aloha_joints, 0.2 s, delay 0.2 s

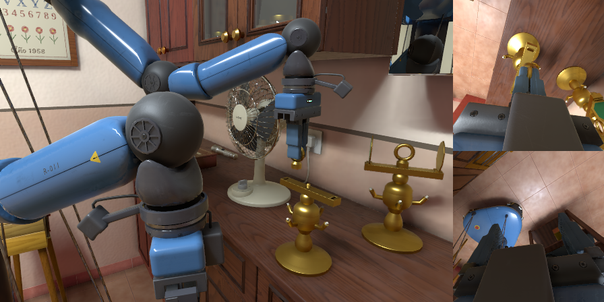R joints 24 -5 119 -2 -108 -26, 384 -355 114, 8 -7 -99, 3 -100 7, 94. L joints -27 44 67 -1 -110 152, 611 -54 233, 3 0 -100, 82 58 2, 7. Torso joints 802. Base. Camera 392 -633 389, 12 96 -25, 99 -12 0
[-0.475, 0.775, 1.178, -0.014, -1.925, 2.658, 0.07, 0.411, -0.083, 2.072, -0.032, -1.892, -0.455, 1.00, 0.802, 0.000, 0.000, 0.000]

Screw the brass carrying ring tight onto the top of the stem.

[-0.493, 0.818, 1.092, -0.005, -1.908, 2.779, 0.00, 0.411, -0.083, 2.072, -0.032, -1.893, -0.455, 1.00, 0.802, 0.000, 0.000, 0.000]
